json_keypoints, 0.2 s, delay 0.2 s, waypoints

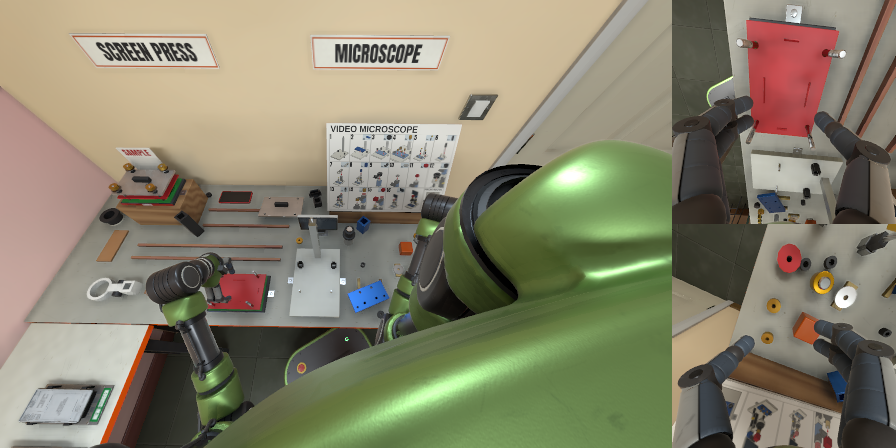R 254 -497 127, 0 0 -100, -3 100 0, 66, tips 0 -42 145, 12 41 147, -12 41 147. L 438 162 119, -3 1 -100, 87 -50 -3, 67, tips 0 43 145, 12 -41 147, -12 -42 146. Base. Camera 92 -34 819, 46 -25 -85, -49 -87 0
{"right": {"points": [253.4, -497.4, 247.5, 255.0, -539.9, 127.4, 252.1, -454.3, 127.6], "thumb": [0.0, -42.1, 145.3], "index": [11.5, 40.6, 146.6], "middle": [-11.5, 40.6, 146.7]}, "left": {"points": [442.0, 161.1, 239.1, 476.0, 140.2, 117.8, 400.2, 183.7, 120.5], "thumb": [0.0, 43.0, 145.4], "index": [11.5, -41.4, 146.5], "middle": [-11.5, -41.6, 146.4]}, "base": [0.0, 0.0, 0.000]}

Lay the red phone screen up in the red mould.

{"right": {"points": [252.8, -498.0, 247.4, 254.4, -541.0, 127.3, 251.5, -454.5, 127.5], "thumb": [0.0, -42.5, 145.1], "index": [11.5, 41.4, 146.6], "middle": [-11.5, 41.4, 146.7]}, "left": {"points": [445.0, 186.1, 239.8, 485.9, 179.7, 118.8, 416.1, 233.6, 124.6], "thumb": [0.0, 42.9, 145.5], "index": [11.5, -41.8, 146.6], "middle": [-11.5, -41.4, 146.7]}, "base": [0.3, 0.6, 0.000]}
